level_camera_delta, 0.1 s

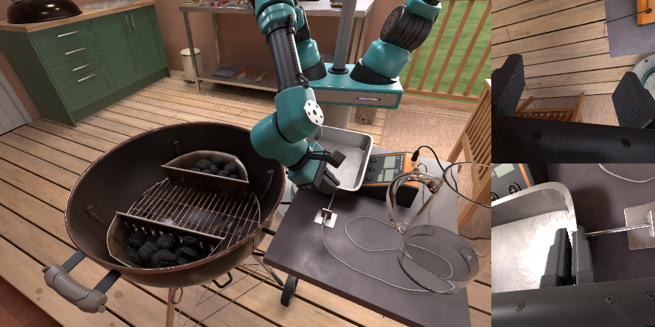R 176 438 455, 70 71 -10, -44 31 -84, 4. L 547 89 499, -6 91 -42, -62 29 73, 94. Camera 1255, -3 62 78, 100 5 0

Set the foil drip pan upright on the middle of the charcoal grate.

R498472500500500500498 L500500500
